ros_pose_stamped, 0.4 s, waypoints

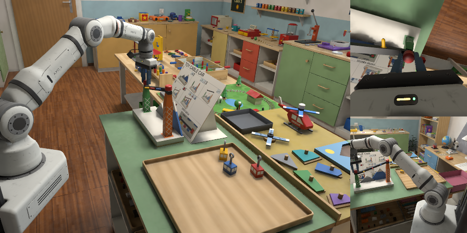R 733 -232 198, 0 0 -100, 58 82 0, 29. Base. Camera -596 -618 668, 89 15 -43, 19 -98 4
pose: {position: {x: 0.7326, y: -0.2321, z: 0.1979}, orientation: {x: 0.303, y: 0.953, z: 0.001, w: 0.002}}
gripper: {position: 0.0286}
base: {forward: 0.0000, left: 0.0000, turn_left: 0.000}

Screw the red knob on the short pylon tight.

pose: {position: {x: 0.7328, y: -0.2323, z: 0.1977}, orientation: {x: 0.441, y: 0.898, z: 0.001, w: 0.002}}
gripper: {position: 0.0000}
